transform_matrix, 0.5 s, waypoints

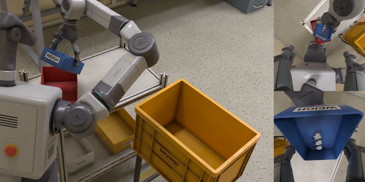R 561 -76 879, -28 12 -95, 39 92 0, 115, tips 0 -67 146, 12 66 147, -12 66 148. L 489 -40 1132, 0 0 -100, 0 -100 0, 126, tips 0 75 145, 12 -74 147, -12 -74 147. Camera -649 -521 1879, 73 7 -68, 17 -98 7
right matrix: -0.878 0.391 -0.275 0.561 0.373 0.921 0.116 -0.076 0.299 0.000 -0.954 0.879; gripper: 0.115; thumb: 0.000 -0.067 0.146; index: 0.012 0.066 0.147; middle: -0.012 0.066 0.148
left matrix: 1.000 0.001 -0.002 0.489 0.001 -1.000 0.002 -0.040 -0.002 -0.002 -1.000 1.132; gripper: 0.126; thumb: 0.000 0.075 0.145; index: 0.012 -0.074 0.147; middle: -0.012 -0.074 0.147

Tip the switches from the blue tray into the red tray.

right matrix: -0.721 0.542 -0.431 0.537 0.465 0.840 0.279 -0.060 0.513 0.000 -0.858 0.879; gripper: 0.100; thumb: 0.000 -0.046 0.149; index: 0.012 0.046 0.150; middle: -0.012 0.048 0.150
left matrix: 1.000 0.001 -0.002 0.489 0.001 -1.000 0.002 -0.041 -0.002 -0.002 -1.000 1.132
